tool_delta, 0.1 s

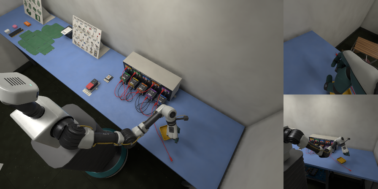R 233 1073 259, 47 88 1, -23 14 -96, 14, tips 17 26 106, 17 68 108, 6 44 74, -10 40 66, -21 39 60. Base. Camera 1207, -2 87 49, 100 3 0

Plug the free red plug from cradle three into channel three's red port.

R489552521487504508501t499500500i499500500m500500500r500500499l500500500 B500500500
